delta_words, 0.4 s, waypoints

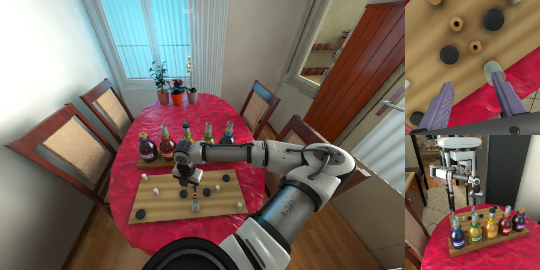R -58 555 310, 1 100 1, 93 0 -36, 51. Base. Head -11 40. Camera 1469, 0 64 77, 100 0 0

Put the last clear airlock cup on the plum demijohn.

R right 25 down 52 near 42 tipaway 0
